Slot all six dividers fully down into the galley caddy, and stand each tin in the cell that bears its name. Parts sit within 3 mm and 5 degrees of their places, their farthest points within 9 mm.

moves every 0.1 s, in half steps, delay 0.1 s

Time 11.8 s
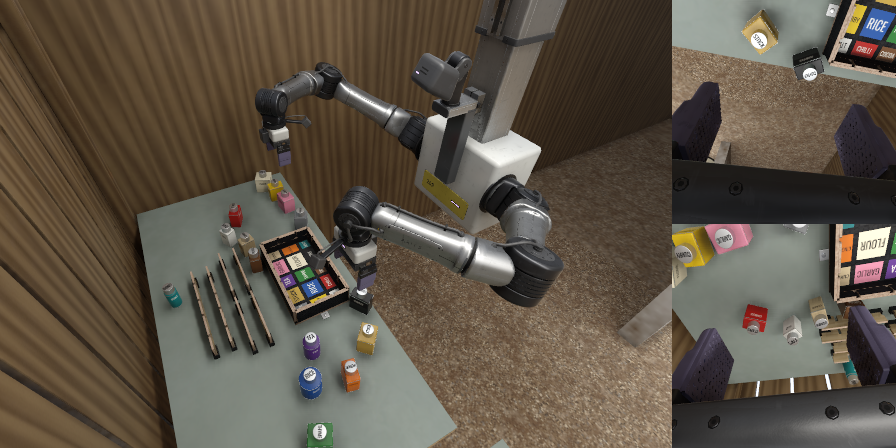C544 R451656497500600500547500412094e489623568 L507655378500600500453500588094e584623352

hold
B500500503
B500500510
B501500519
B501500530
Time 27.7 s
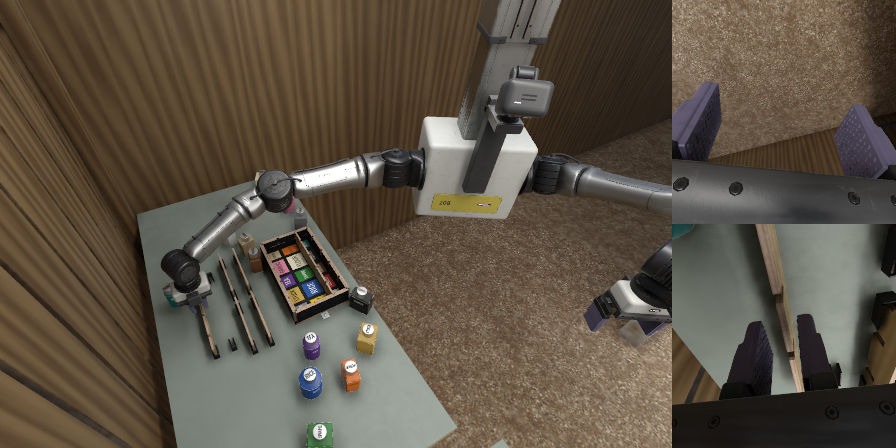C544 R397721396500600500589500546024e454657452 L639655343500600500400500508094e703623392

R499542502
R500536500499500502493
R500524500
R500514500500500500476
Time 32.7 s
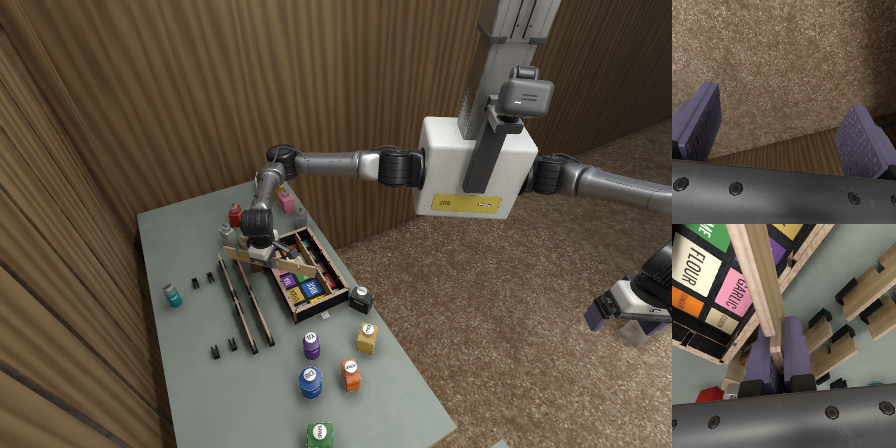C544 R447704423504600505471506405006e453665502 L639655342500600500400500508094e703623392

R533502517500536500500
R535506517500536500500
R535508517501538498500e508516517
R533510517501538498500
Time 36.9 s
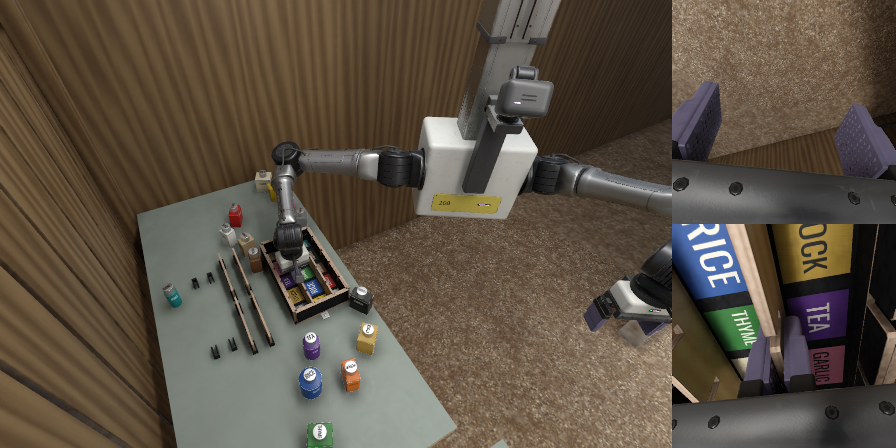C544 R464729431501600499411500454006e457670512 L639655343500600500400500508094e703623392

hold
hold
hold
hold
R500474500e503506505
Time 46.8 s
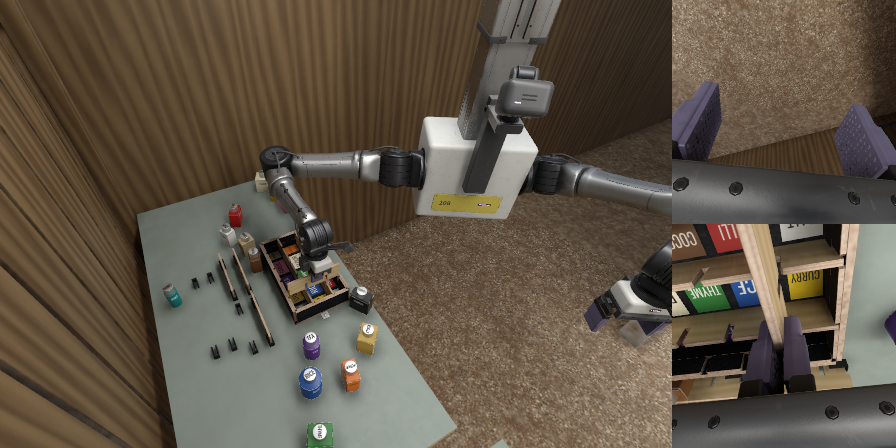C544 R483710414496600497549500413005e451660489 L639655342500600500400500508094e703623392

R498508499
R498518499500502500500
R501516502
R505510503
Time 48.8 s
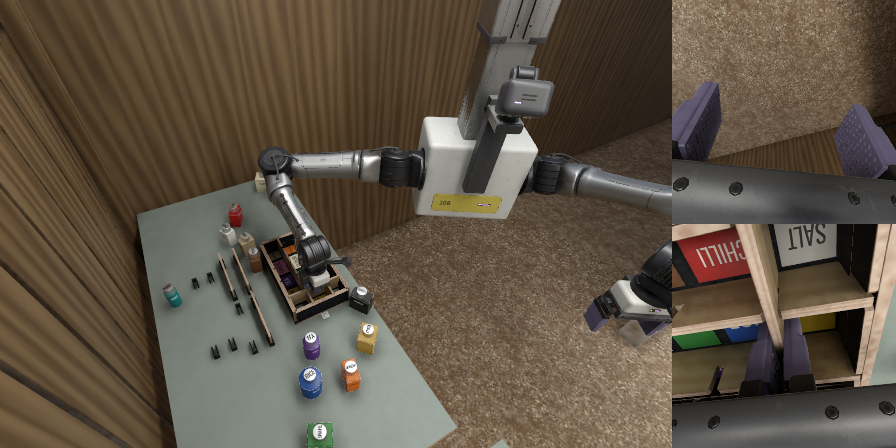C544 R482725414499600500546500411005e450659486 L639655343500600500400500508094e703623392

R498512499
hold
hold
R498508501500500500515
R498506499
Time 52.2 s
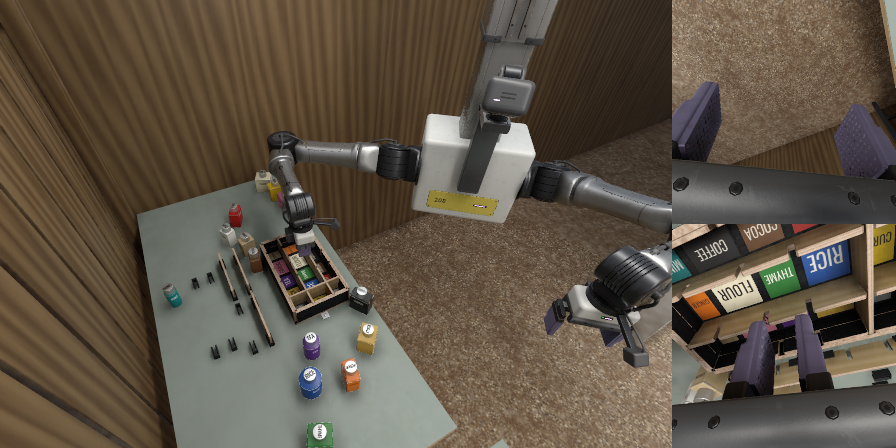C544 R473702434500600500531500405020e453659513 L617655339500600500403500524094e688623378

hold
R480504499500512500504
R457508497500526500500
R445510496500534500500
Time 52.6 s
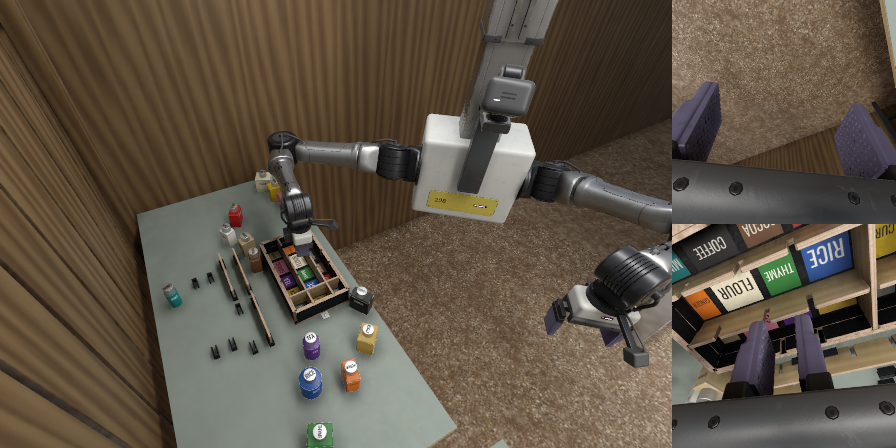C544 R470702433500600500526500403020e453659513 L617655339500600500403500524094e688623378

R443512495500536500500
R441512497500536500500
R441512497500536500500
R439512496499536502500
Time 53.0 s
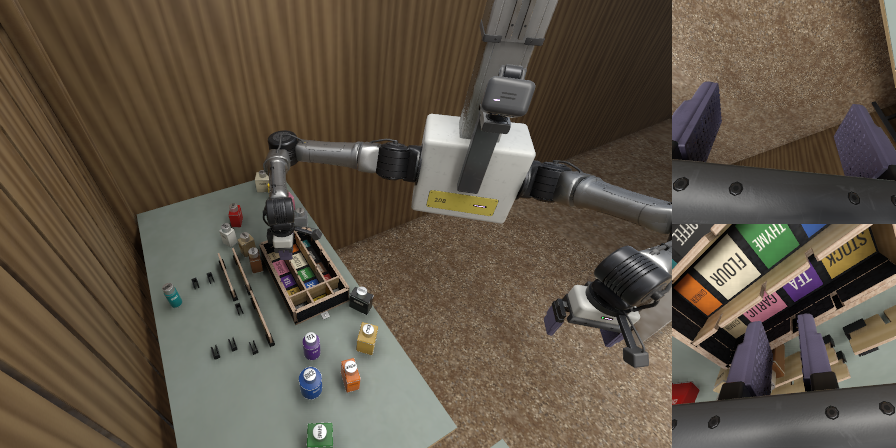C544 R459705433500600501503501400024e454660514 L617655339500600500403500524094e687623377

R439512494499536502500
R441510495500536500500
R441510495500536500500
R441512497499536502500
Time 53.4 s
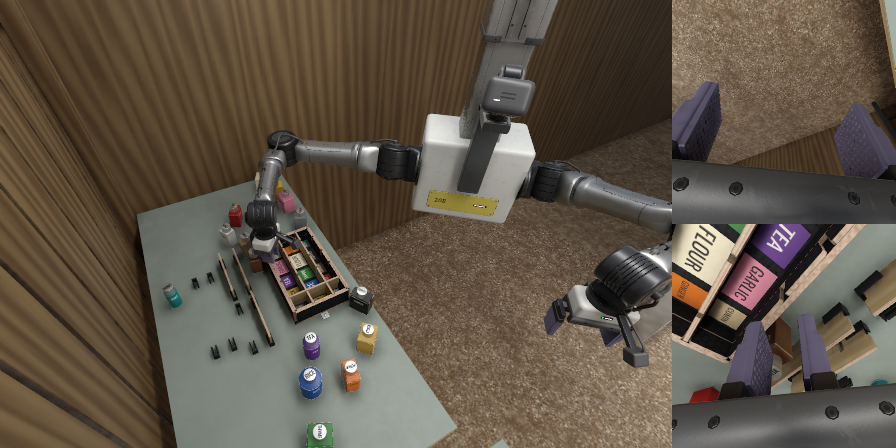C544 R445707432501600501474501404024e453659513 L617655339500600500403500524094e687623377

R441512497499536502500
R441512497500536500500
R441512495500536500500
R441512495499536502500
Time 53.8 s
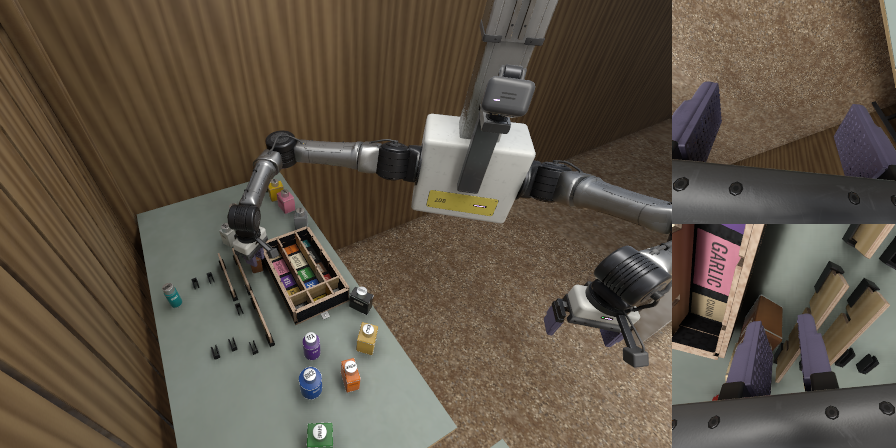C544 R433710431500600501449501414024e453658510 L617655339500600500403500524094e687623377

R443512495499536502500
R443514495500536500500
R441516497500536500500
R441516497499536502500
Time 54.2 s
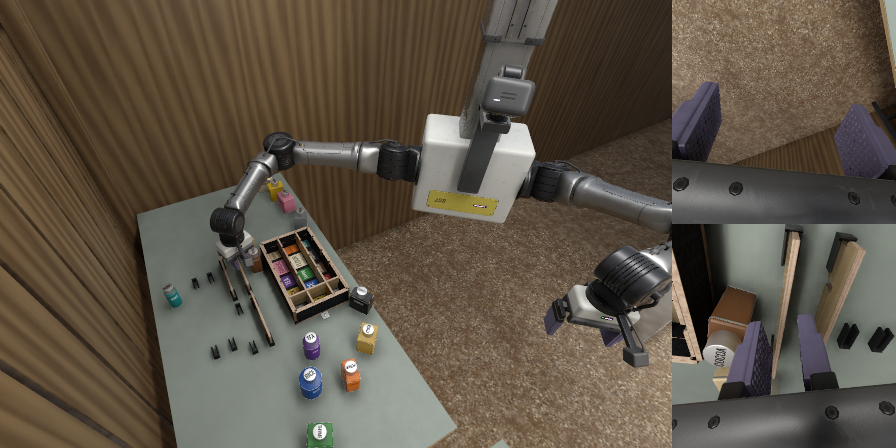C544 R420713430501600501428501430024e451657505 L617655339500600500403500524094e687623378

R445518496499534502500
R455524497500532500500
R466526497500528500500
R480518499499516502500
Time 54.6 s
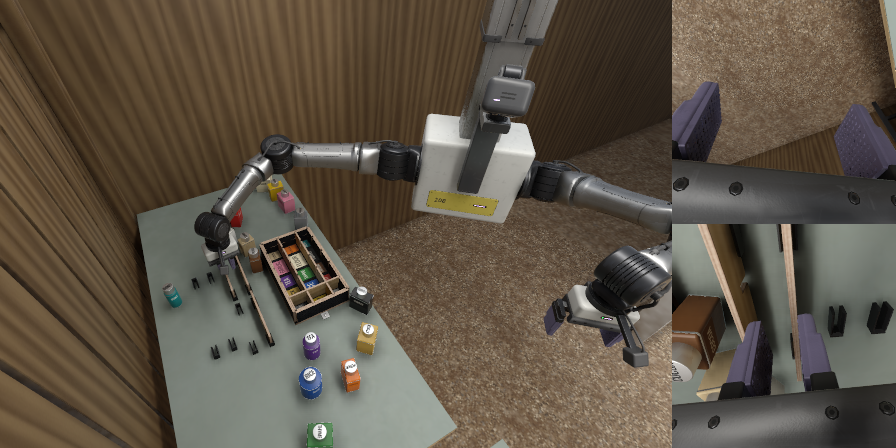C544 R410717429501600500413501450024e450656499 L617655339500600500403500524094e687623378

hold
hold
hold
R502508499
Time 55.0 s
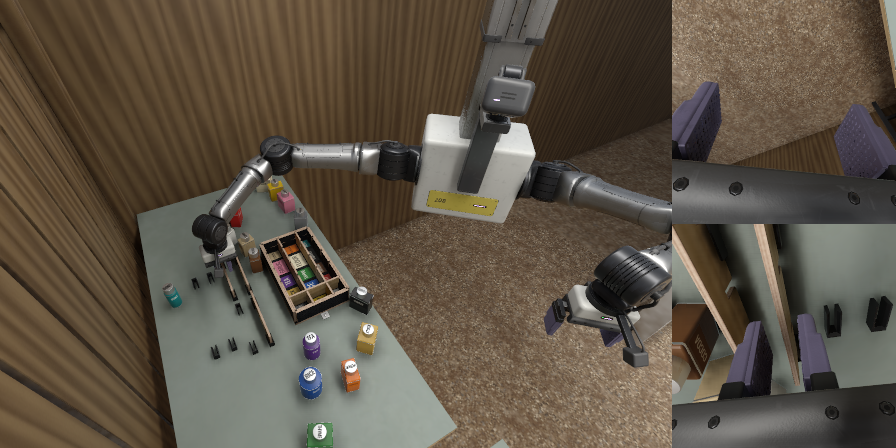C544 R408719429500600500411500454024e450656497 L617655339500600500403500524094e687623378

R504516499
R504528501
R502534501
R500532500
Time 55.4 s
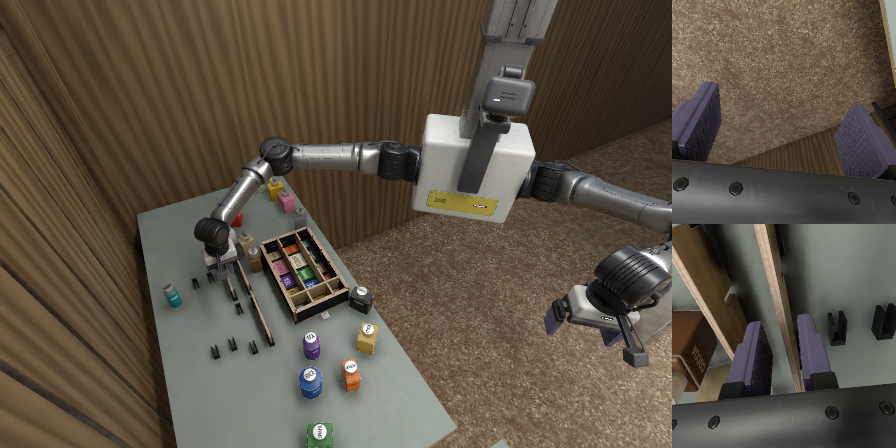C544 R409722429500600500411500454024e450656497 L617655339500600500403500524094e687623378

R500526500498500499493
R500520500
R499512502500500500476
R500506500
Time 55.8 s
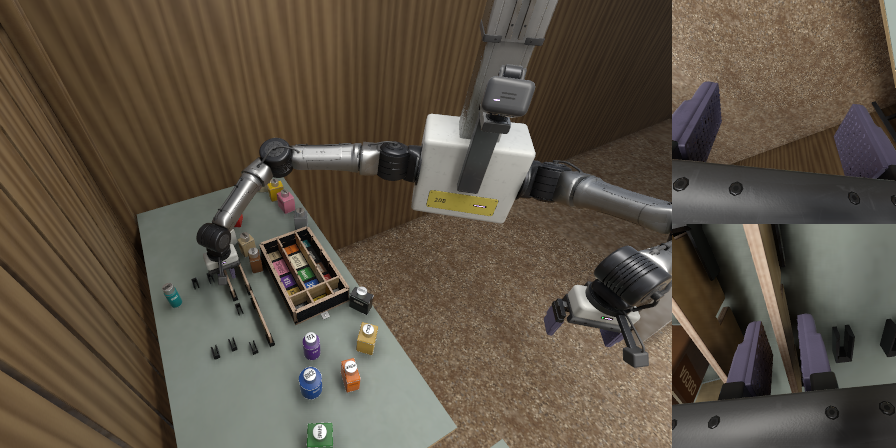C544 R409728429500600499411500454024e450657495 L617655339500600500403500524094e687623377

hold
R500502500
hold
hold
R502476501
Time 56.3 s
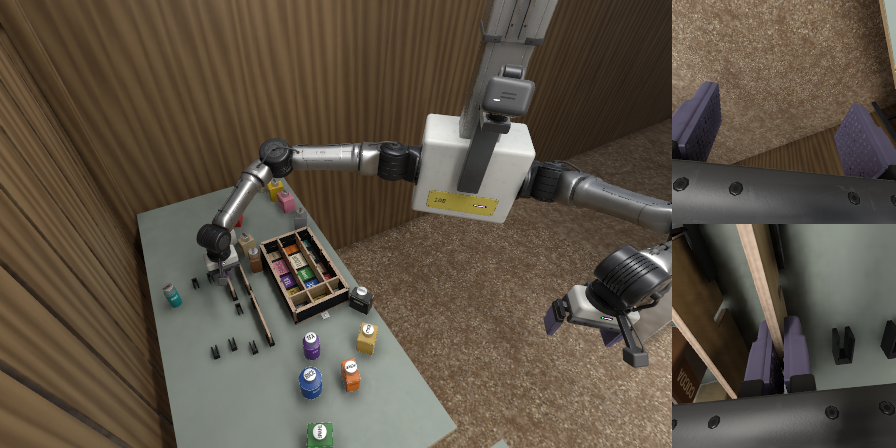C544 R409728429500600500411500454005e450657495 L617655339500600500403500524094e687623377

R502450501500498500500
R502436501500486500500
R503438503500474500500
R509440504502466501500
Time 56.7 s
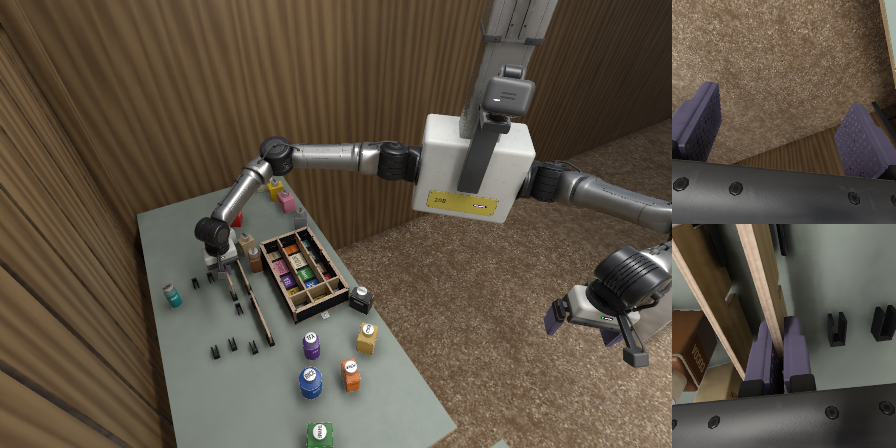C544 R409720429500600500413499450005e450656498 L617655339500600500403500524094e687623377

R518444511502464501500
R528452518502462501500
R538460522502462501500
R545470526500462500500
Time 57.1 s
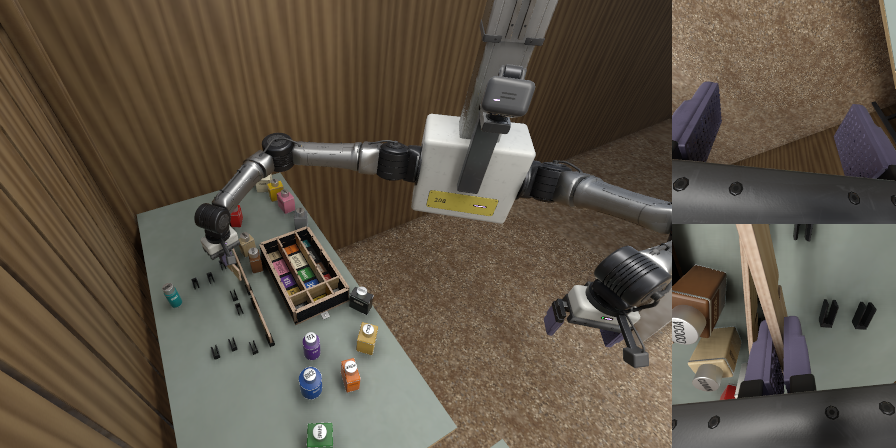C544 R412708431499600500429499430005e451656503 L617655339500600500403500524094e687623377

R549478527500462500500
R550484530500462500500
R550488530502462501500e514518541
R552492530502462501500
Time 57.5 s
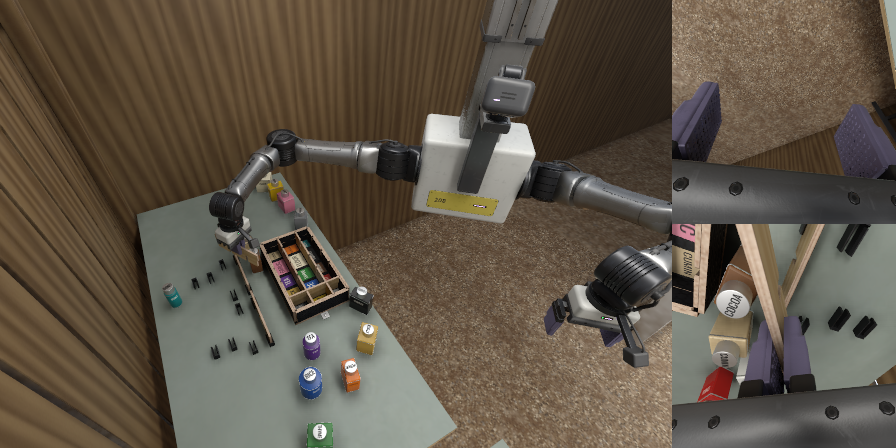C544 R422703437498600500451499413005e453657513 L617655339500600500403500524094e688623378

R553494528500462500500
R552496530500464500500
R552496530502464501500
R552496530502462501500
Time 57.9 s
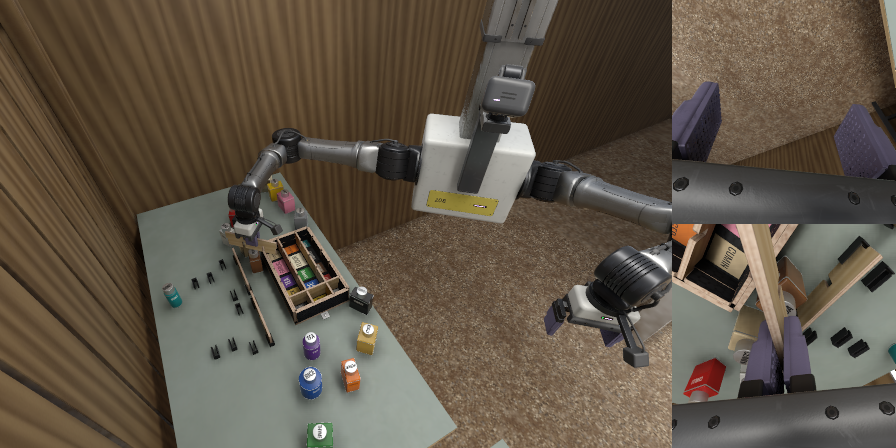C544 R433702443497600500477499403005e456661522 L617655339500600500403500524094e688623378

R552496530500462500500
R552498530500462500500
R554500531500462500500e520518534
R553504528500462500500
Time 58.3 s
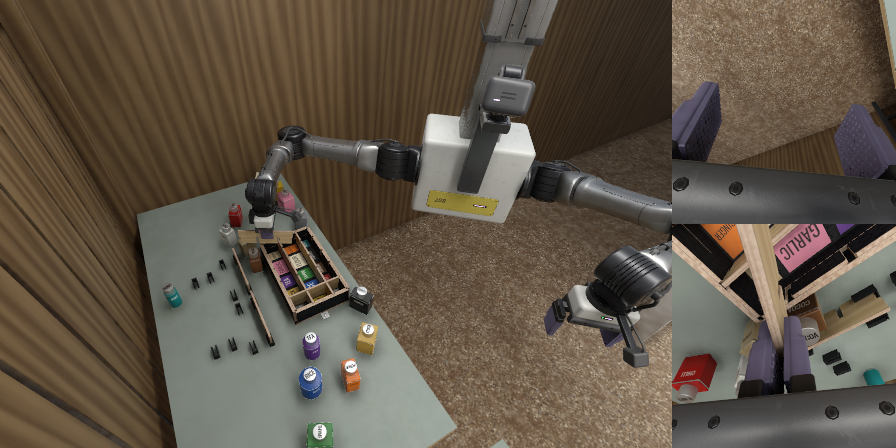C544 R444701450496600499504500400005e460663530 L617655339500600500403500524094e687623377

R553508528500464500500
R549518527502464501500
R543528526500464500500
R530536518500468500500
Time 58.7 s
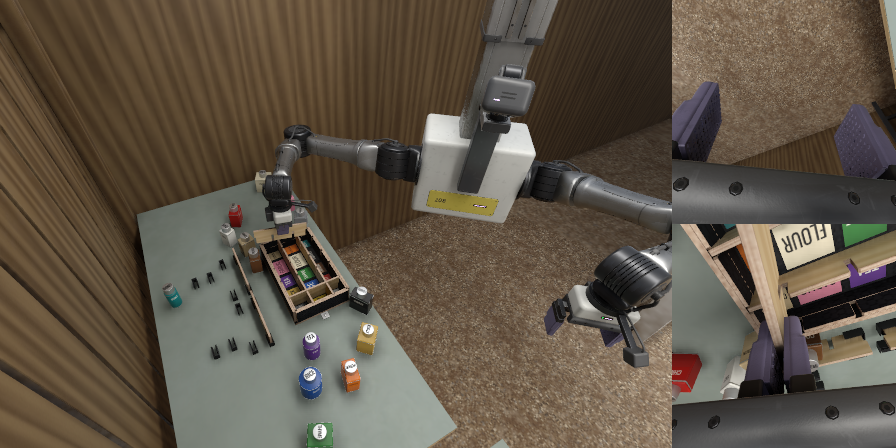C544 R455703456496600499531500405005e465666537 L617655339500600500403500524094e688623377

R518536511500474500500e511508513
R507524504500486500500
hold
R500500500500500500500
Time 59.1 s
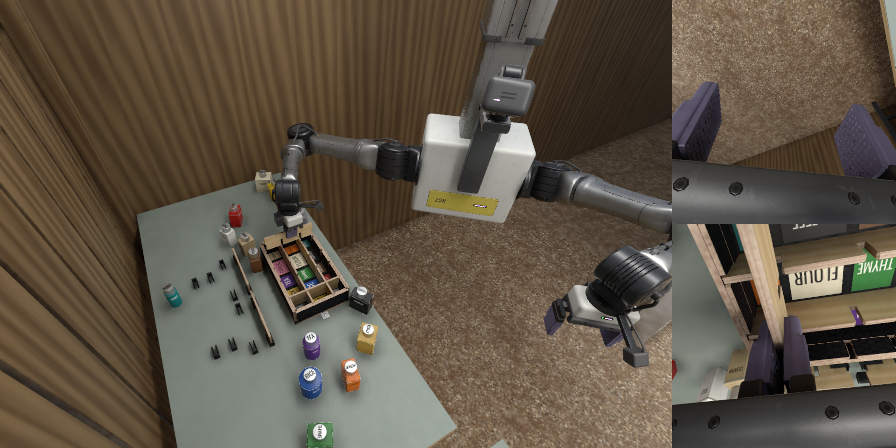C544 R460710459496600498548500412005e467667541 L617655339500600500403500524094e688623377

hold
R501502498
R499510498
R499516498
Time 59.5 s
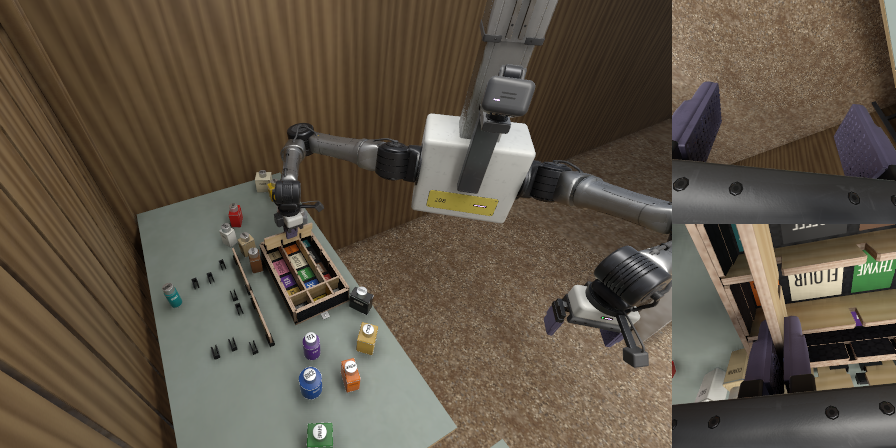C544 R460710458496600498548500413005e467667541 L617655339500600500403500524094e687623377

R502514501
R505510503499500502500
R503512503
R502518501
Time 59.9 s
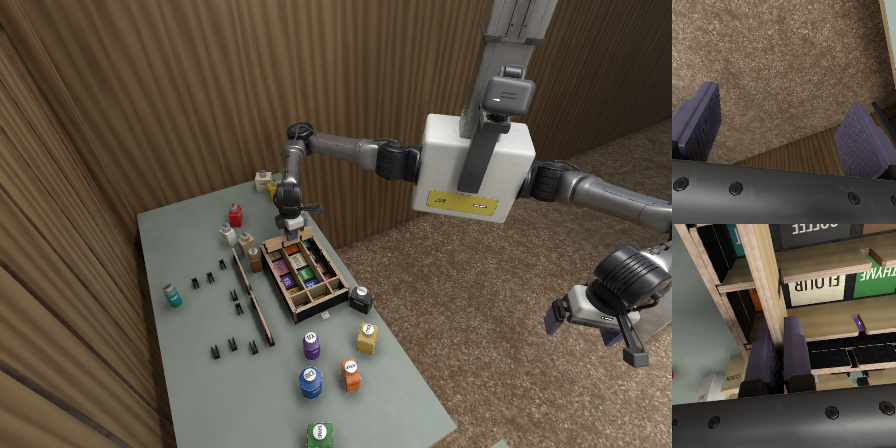C544 R460713459495600497548500412005e467667541 L617655339500600500403500524094e687623377

R498522499
R496526499500502500500
R497526497500504500500
R497524497500506500500e498504499
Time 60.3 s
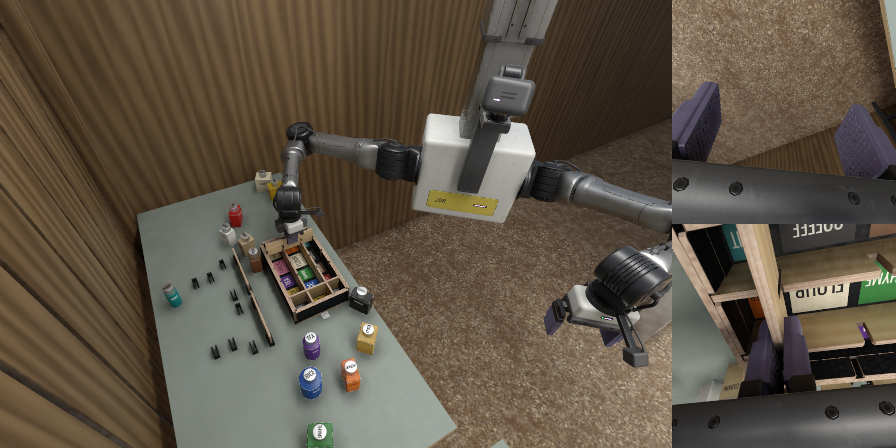C544 R460716458496600498548500412005e467666541 L617655339500600500403500524094e687623377

R502518501501506498500e501510498
R506512502501506496500e501506498
R506510502503500497500
R504510501503494497500
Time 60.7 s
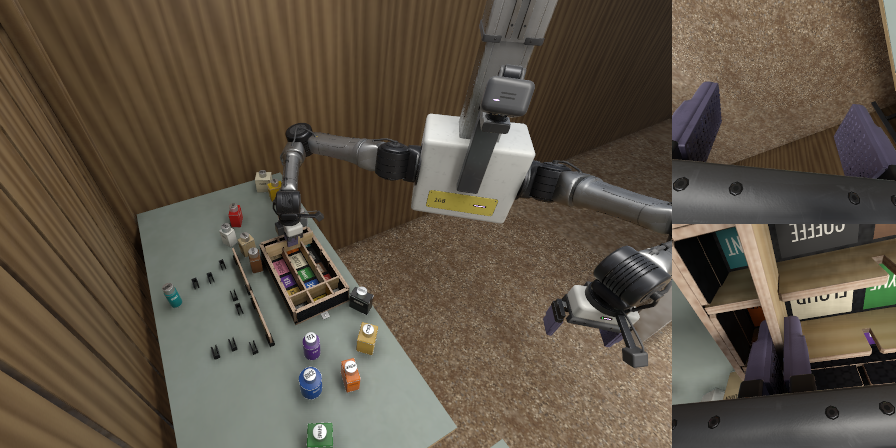C544 R460720458497600499545500411005e467667540 L616655339500600500403500524094e687623377

R502514501501496496500
R500520500501500496500
R500526500
R500528500
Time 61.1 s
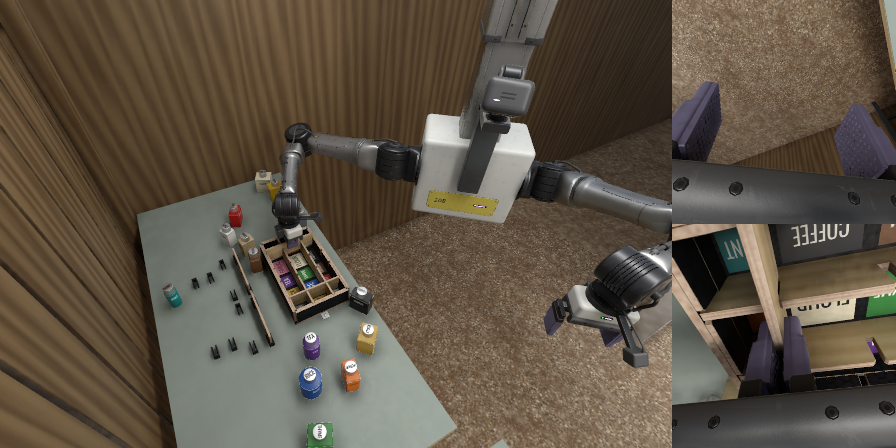C544 R460722458499600500547500411005e466667539 L617655339500600500403500524094e687623377

R500526500
R500520500
R500514500
hold
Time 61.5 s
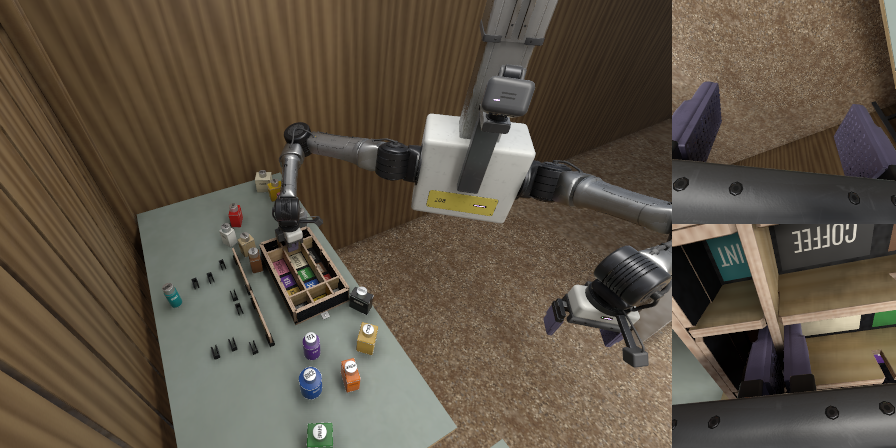C544 R460726458499600500547500411005e465666539 L617655339500600500403500524094e687623377

hold
R500508500501502498515
R500504500
hold
R500502500500500500500
hold
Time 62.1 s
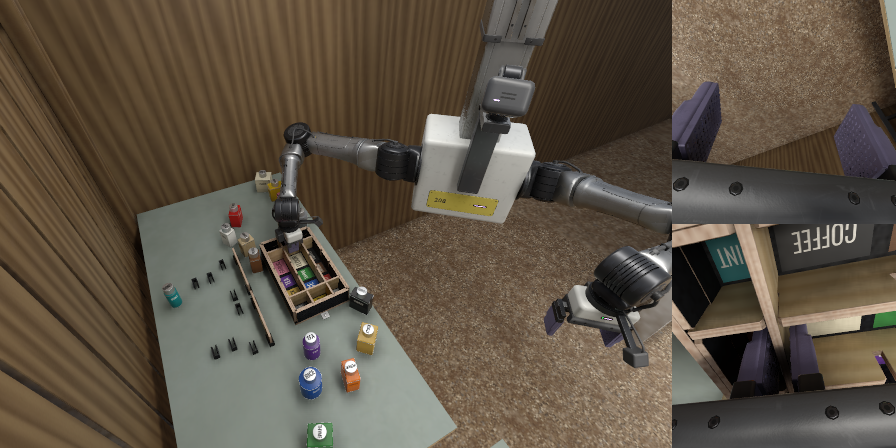C544 R460727458500600500546500411017e465666539 L617655339500600500403500524094e688623378

hold
hold
hold
R499476498e503506505
R497452497500498500500e503506503
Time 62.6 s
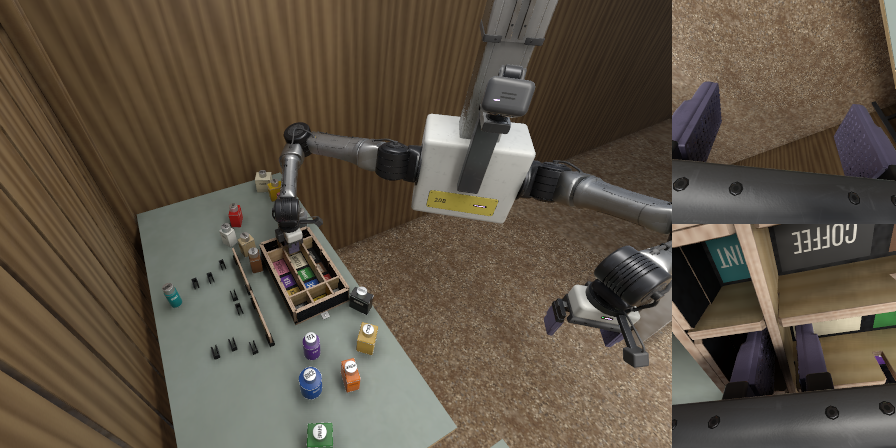C544 R460727458500600500546500411020e465666539 L617655339500600500403500524094e687623378

R491446496500484500500
R484454492500470500500
R473464487500462500500
R465470483500460500504
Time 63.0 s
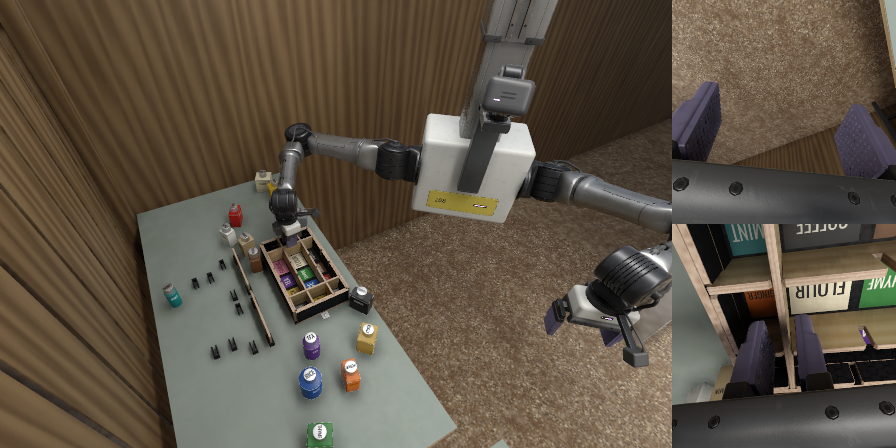C544 R458717457500600500555500417020e465666539 L617655339500600500403500524094e687623377

R461476482500460500500e486494476
R458480479502460501500e484496475
R458486479502462501500e484498473
R456488478500462500500
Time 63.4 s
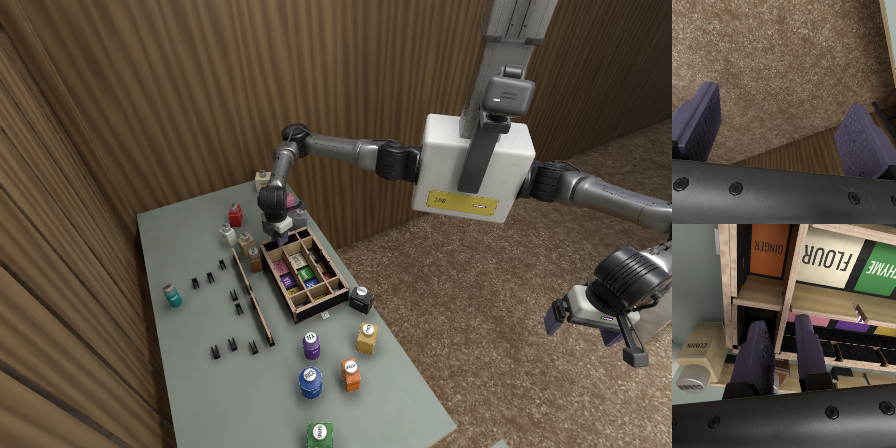C544 R450711454500600500577500436021e462665534 L617655339500600500403500524094e687623377

R456490478500460500500
R456492478500460500500
R456492478500460500500
R456494478499460502500
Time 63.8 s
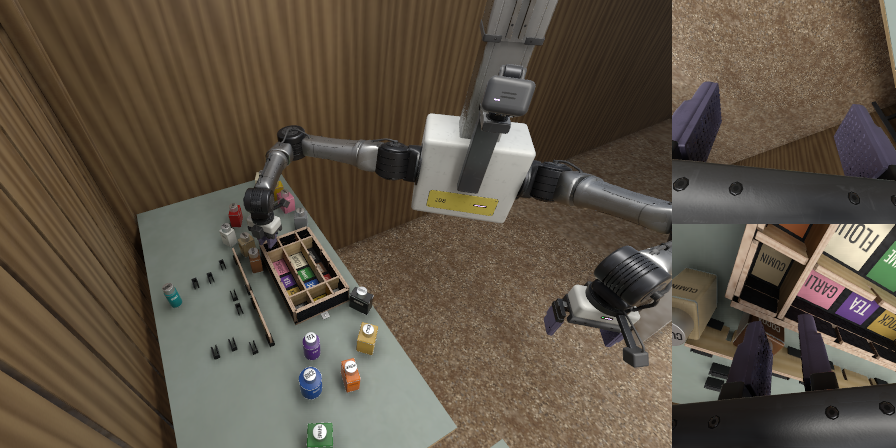C544 R441709449500600500592500461024e459663528 L617655339500600500403500524094e688623377

R456496478499460502500
R456498478500460500500
R456500478500460500500
R456502478500460500500
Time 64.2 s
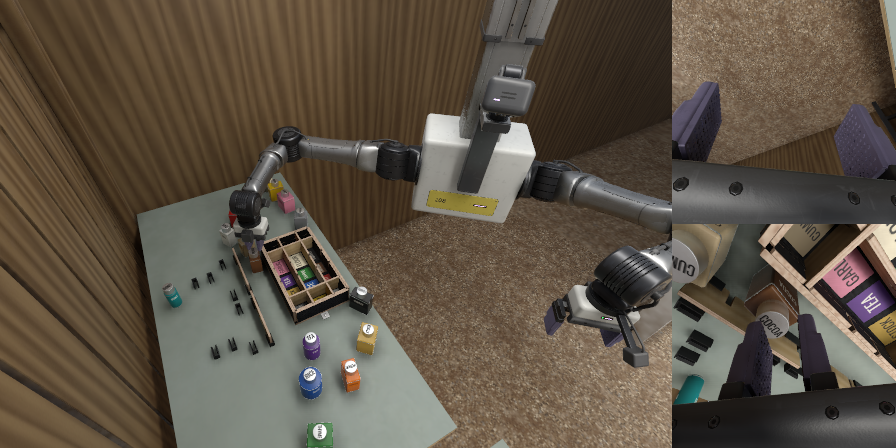C544 R431708444500600500599500489024e456660522 L617655339500600500403500524094e688623377

R456508478500462500500
R458516479499462502500
R463526482499460502500
R473534487500460500500
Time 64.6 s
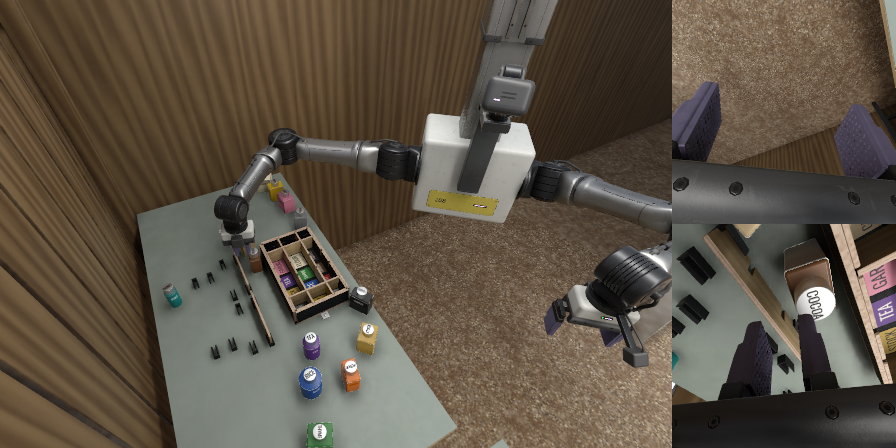C544 R423709440500600500599500514024e454658515 L617655339500600500403500524094e688623377

R484538492500462500500
R493538496500466500500
R498526499500480500500
hold
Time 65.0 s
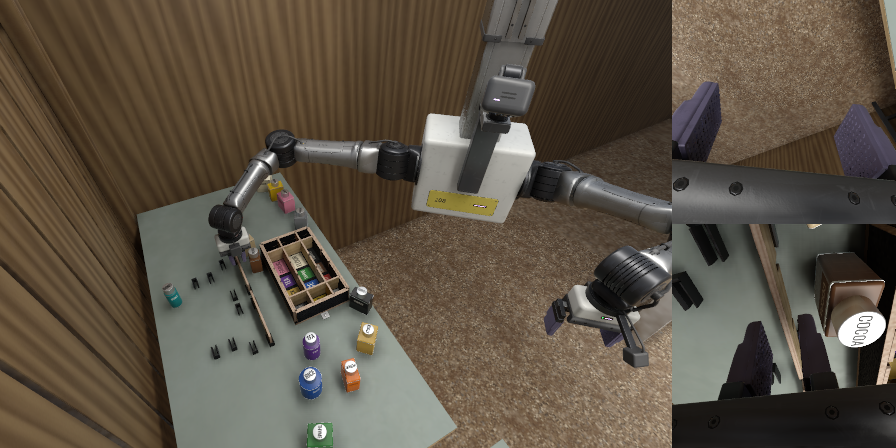C544 R418717437500600500590500544024e452657510 L617655339500600500403500524094e688623377

hold
hold
R498506501499500502500
R498514499
R500524500
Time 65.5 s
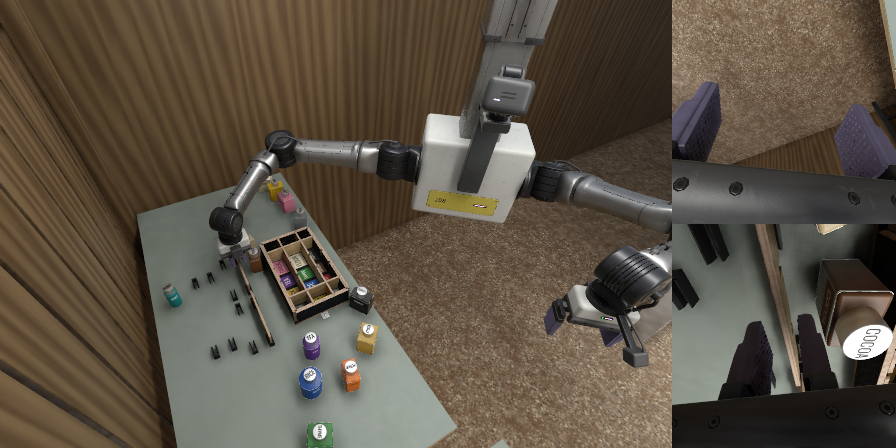C544 R418719437500600500589500546024e452657510 L617655339500600500403500524094e688623377

R500530500
R500530500
R500524500498500499493
R500516500
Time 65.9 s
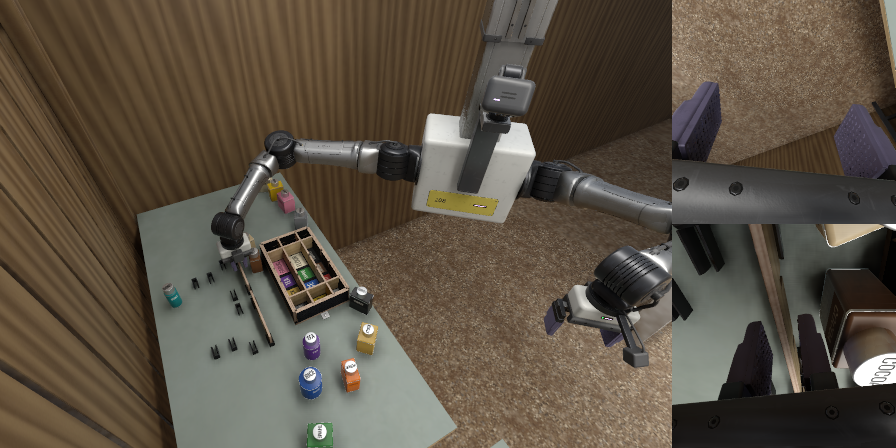C544 R418725438499600500589500546024e452658509 L617655339500600500403500524094e688623377

R500510500500500500476
R500506500
R500504500
hold
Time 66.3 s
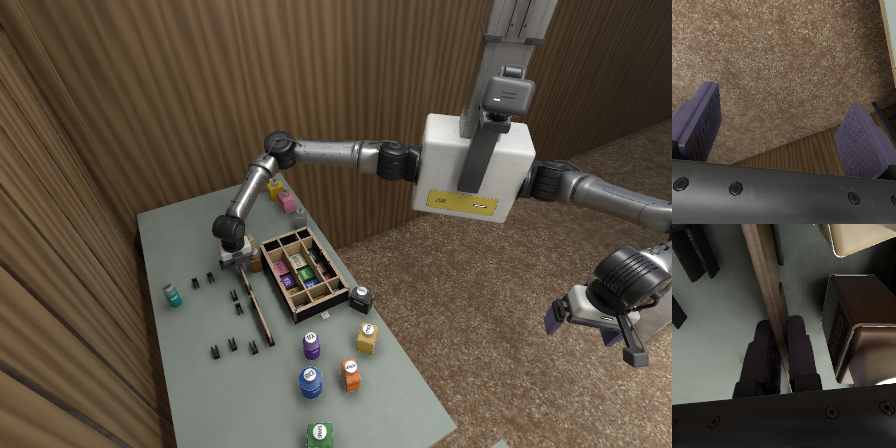C544 R418727437500600500589501546006e452658508 L617655339500600500403500524094e688623377

hold
R500474500
R500444500
R500418500e506502518
